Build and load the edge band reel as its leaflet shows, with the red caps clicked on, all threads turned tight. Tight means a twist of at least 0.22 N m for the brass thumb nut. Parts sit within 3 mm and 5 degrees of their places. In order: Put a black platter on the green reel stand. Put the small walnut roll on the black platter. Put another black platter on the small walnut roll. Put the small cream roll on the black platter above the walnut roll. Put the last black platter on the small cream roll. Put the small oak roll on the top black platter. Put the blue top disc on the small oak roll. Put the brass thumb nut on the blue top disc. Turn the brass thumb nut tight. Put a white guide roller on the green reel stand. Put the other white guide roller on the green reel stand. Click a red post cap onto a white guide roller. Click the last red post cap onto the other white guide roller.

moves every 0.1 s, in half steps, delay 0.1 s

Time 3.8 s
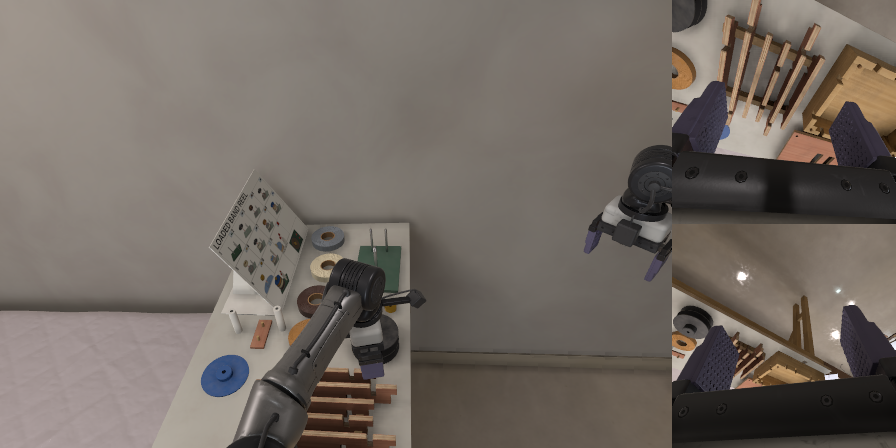C536 R613649411493600500566505425094e677627361 L496674390504600504508504400094e461635314

hold
R500496500 L500496500
R500488500e500488500 L500488500e500488500
R500476500e500474500 L500476500e500474500
R500464500e500462500 L500464500e500462500
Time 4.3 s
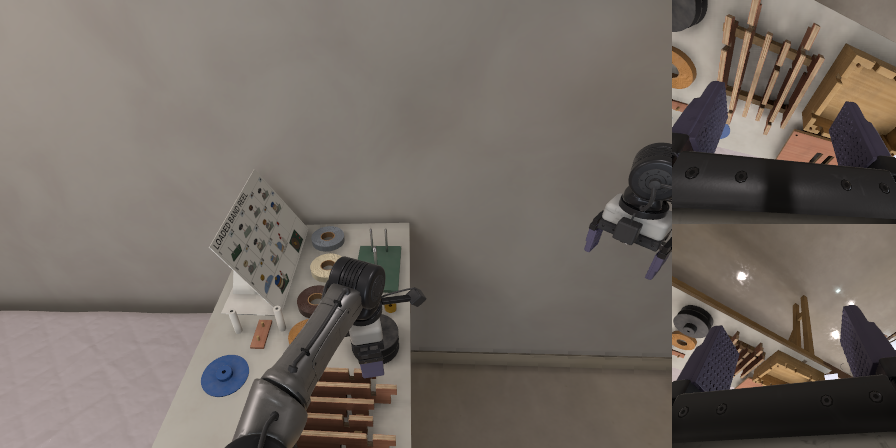C536 R613646411493600500566505425094e677625361 L496671390504600504508504400094e461632313

R500454500e499458498 L500454500e500458500
R500446500e497454499 L500448500e503454501
R500450500e497454499 L500450500e503454501
R500456500e499456498 L500454500e500456500
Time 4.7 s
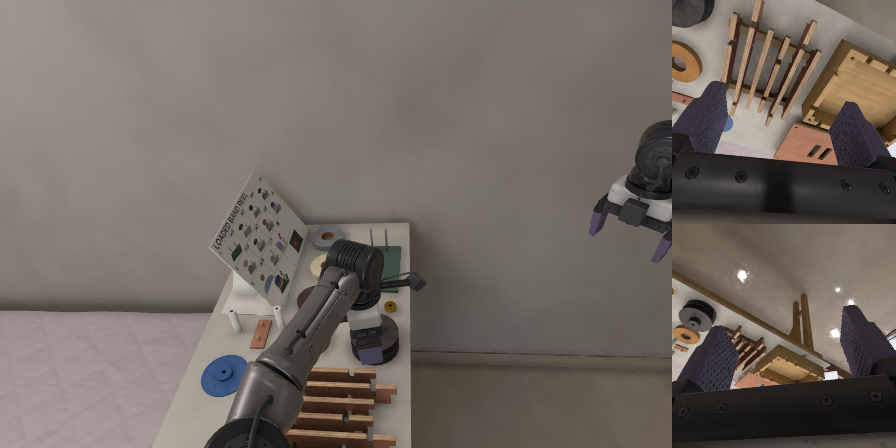C536 R613636411493600500566505425094e676615361 L496660390504600504508504400094e461623313

R500462500e500460500 L500460500e500460500
R500462500e500462500 L500462500e500460500
R500462500e500462500 L500462500e500460500
R500462500e501462502 L500462500e500462500
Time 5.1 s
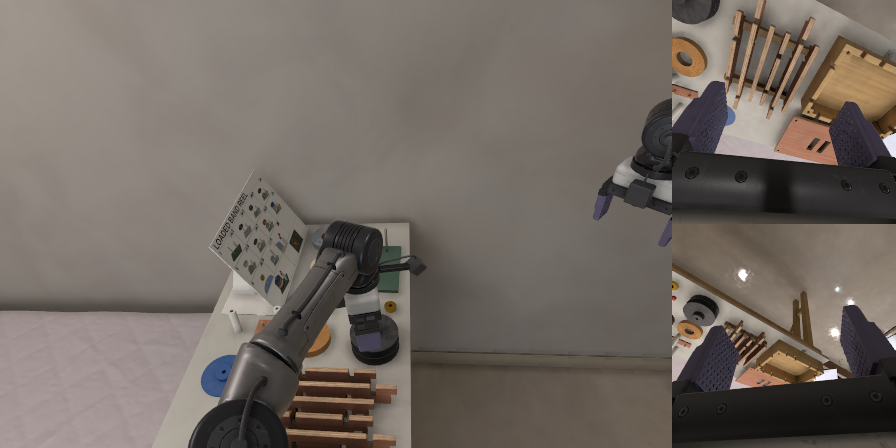C536 R613627411493600500566505425094e676607361 L496652390504600504508504400094e461614313

R500462500e501460502 L500462500e498462501
R500456500e500456500 L500458500e500458500
R500456500e500456500 L500456500e500456500
R500456500e500458500 L498456501e500456500
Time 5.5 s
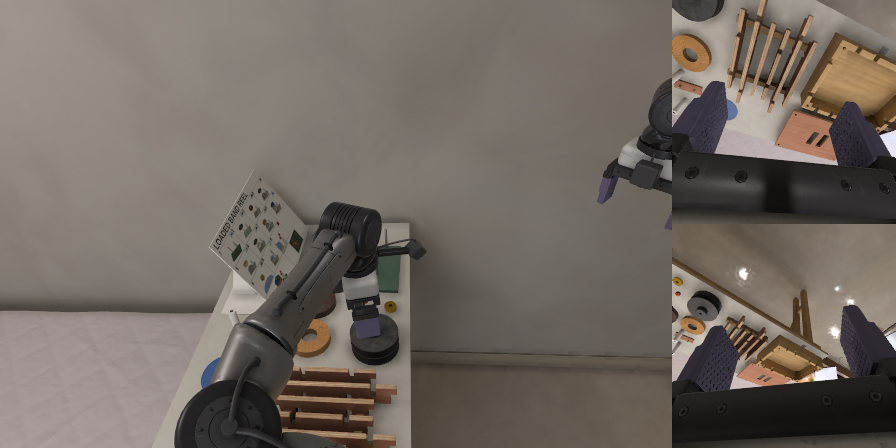C536 R613618411493600500566505425094e676598361 L496643390504600504508504400094e461605313

R500458500e500458500 L500458500e500458500
R500460500e500458500 L500460500e500458500
R500460500e500460500 L500460500e500460500
R500462500e500462500 L500462500e500460500
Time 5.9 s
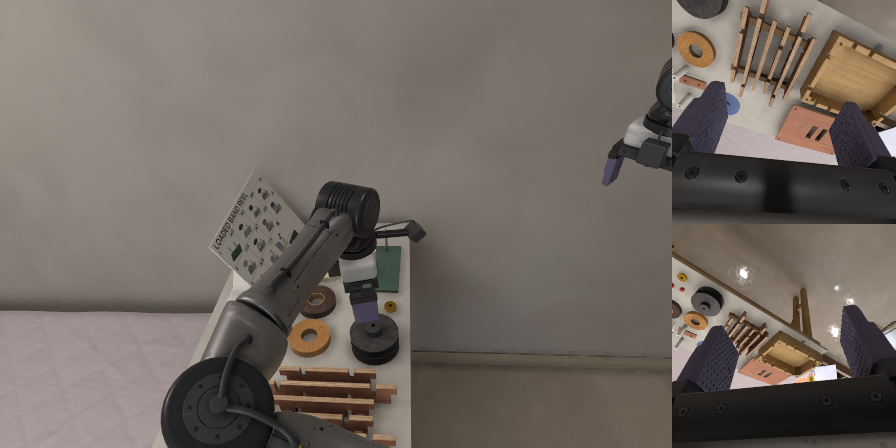C536 R613609411493600500566505425094e676589361 L496634390504600504508504400094e461596313

R500470500e503464501 L500470500e498466501
R500484500e504476503 L500482500e497476502
hold
hold
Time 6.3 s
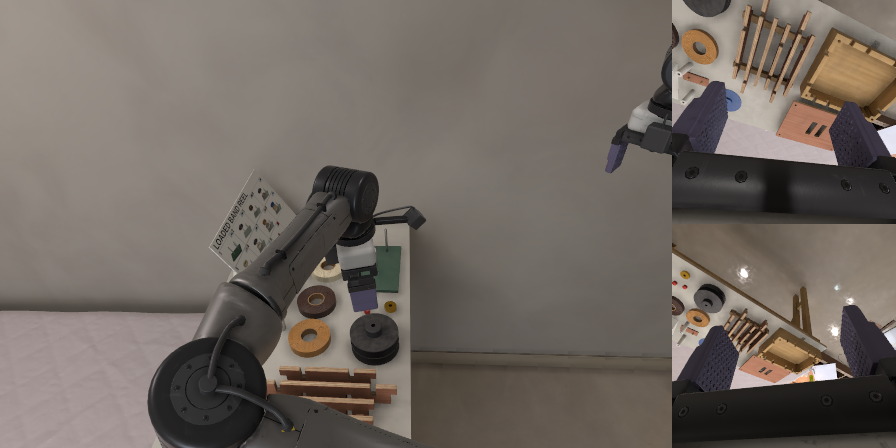C536 R613605411493600500566505425094e677584361 L496630390504600504508504400094e461591314

hold
hold
hold
R500498500 B501500501
B505500503
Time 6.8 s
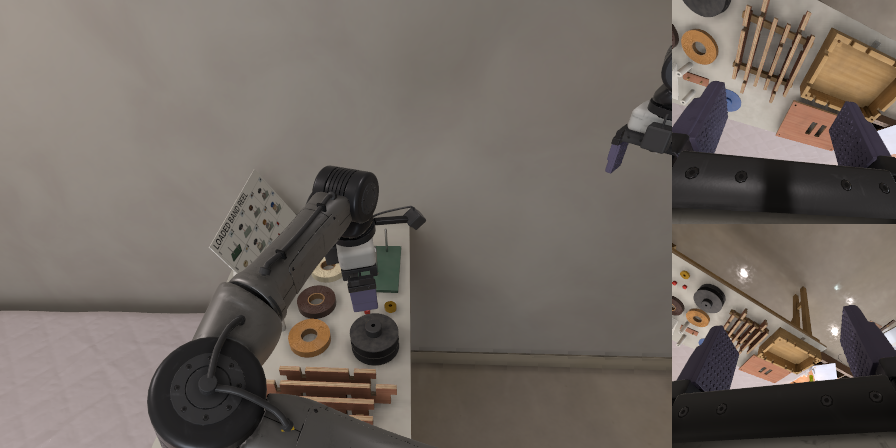C536 R613605411493600500566505425094e677584362 L496630390504600504508504400094e461591314

B511500507
B517500512
B524500517
B530500521
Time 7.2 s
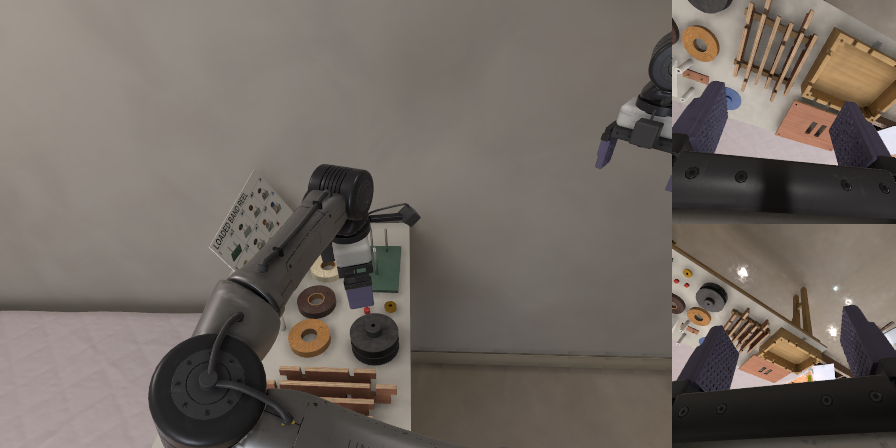C536 R610605416493600500568505427094e676584367 L494630392504600505510504401094e461591315

B537499525
B543498529
B548497532
B552496535
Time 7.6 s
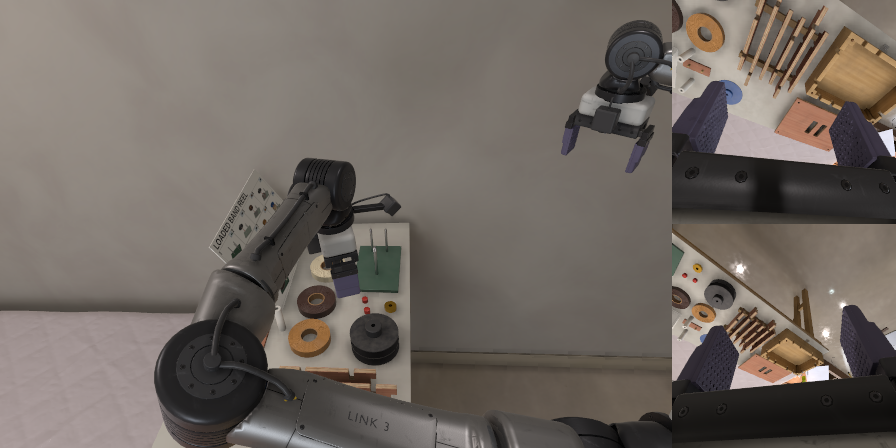C536 R600605435494600500575505434094e669584394 L486630401503600505519504402094e460591321

B557494538
B561491541
B565489543
B568487545
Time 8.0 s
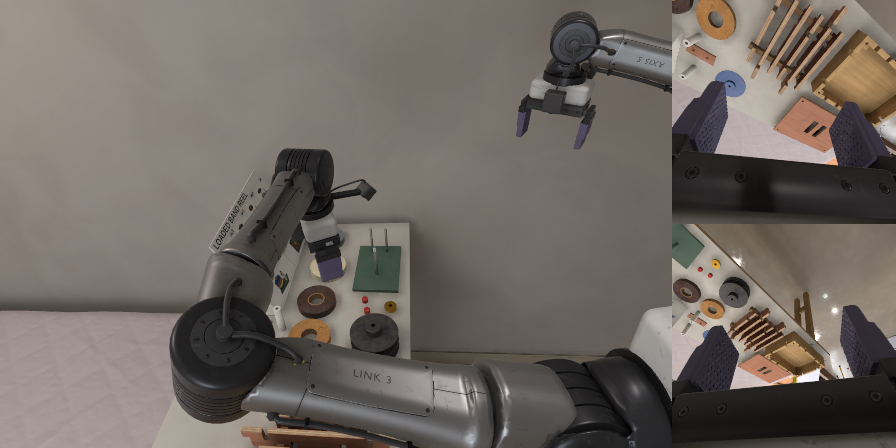C536 R587605459494600499582504443094e660584426 L478630411503600505531504405094e462591329

B570484547
B570481548
B570478548
B570476547
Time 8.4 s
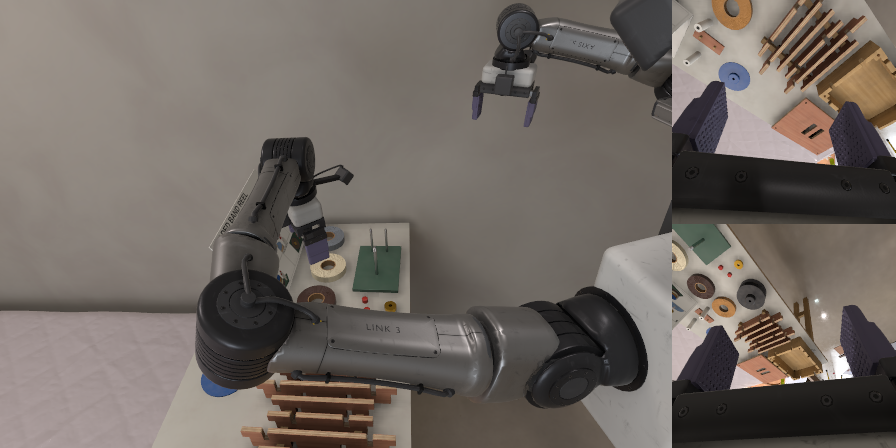C536 R572605485494600498589505455094e649584463 L471630423502600506544504410094e466591339

B569474548
B566471547
B563470546
B560469544
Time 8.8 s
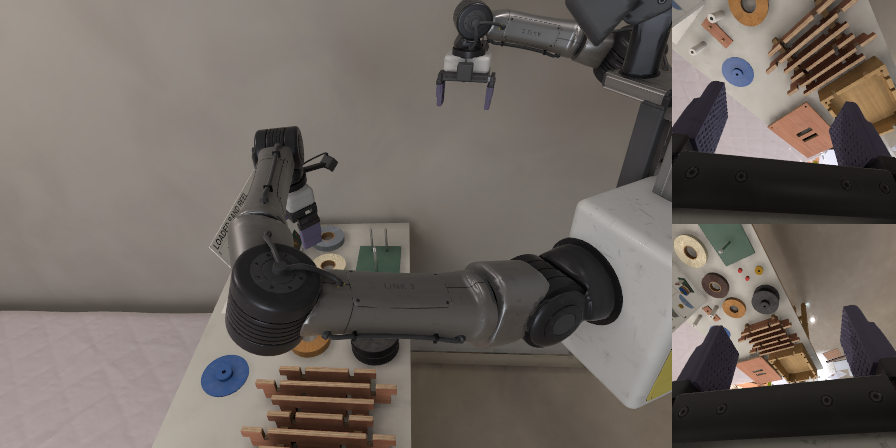C536 R558605509494600497595504468094e637584498 L467630433501600506556504417094e473591349

B556469542
B552469540
B547470537
B542471534
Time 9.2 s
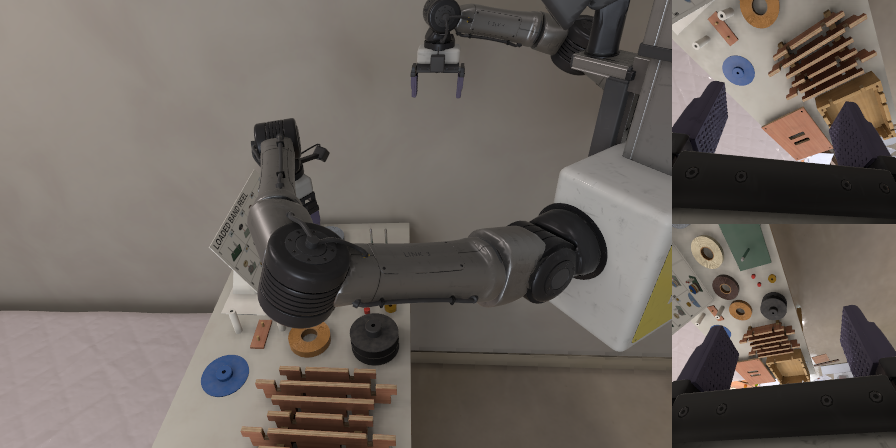C536 R547605527495600496598505479094e627584525 L465630441501600506566504425094e482591358

B536473530
B530476526
B526480522
B521483519
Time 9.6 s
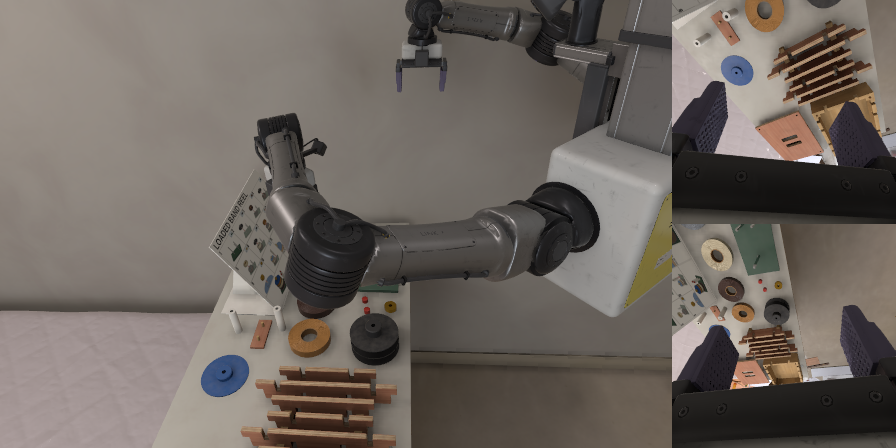C536 R541605537495600496599504487094e622584539 L465630445500600506571504430094e488591363

B515486514
B511491510
B506496505
hold
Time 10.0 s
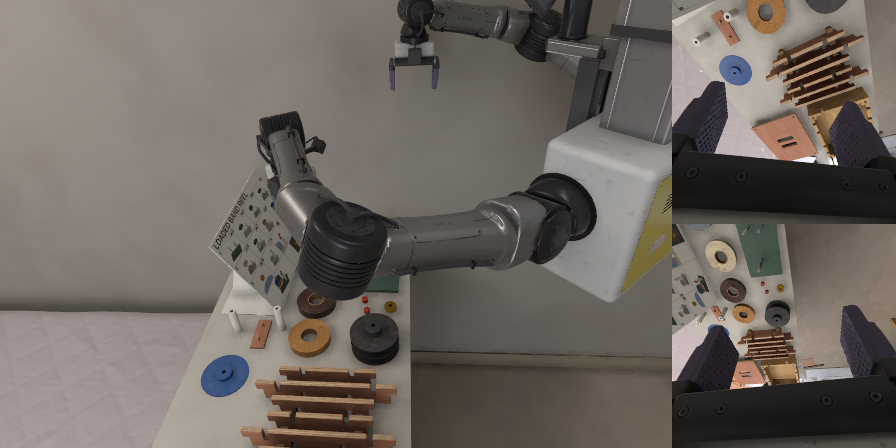C536 R537605542495600496599505491094e617584549 L465630447500600506574504432094e492591367

hold
L502502499
hold
hold
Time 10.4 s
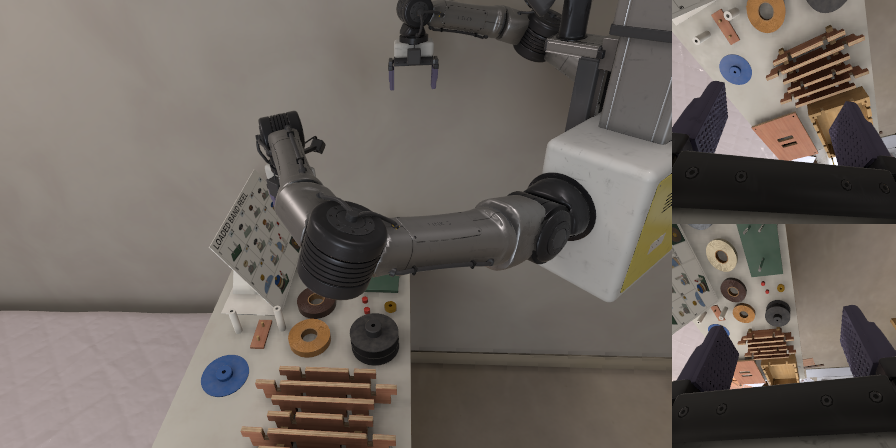C536 R537605542495600496599505490094e617584549 L465630447500600506574504432094e492591367

hold
hold
hold
L503508501501514502474
L507520501501530506500
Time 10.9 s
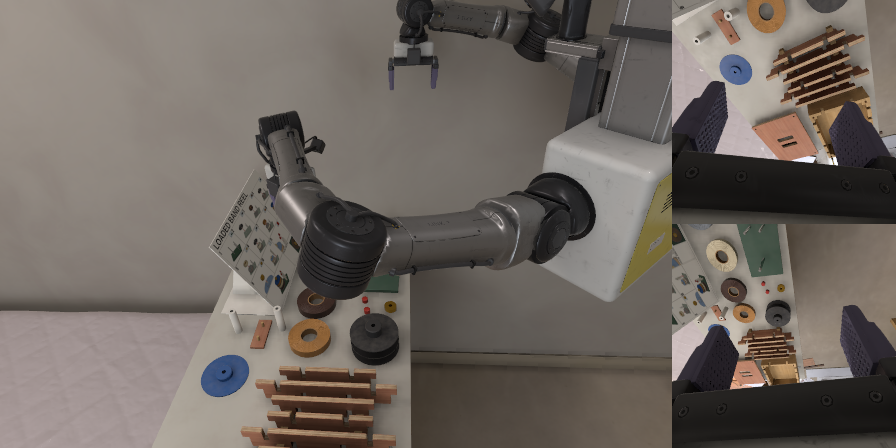C536 R537605542495600496599505490094e617584549 L465630447500600506573504432094e491592367

L514538501502554512500
L522552502503576517500
L526560501503592521500
L526562501501596522500
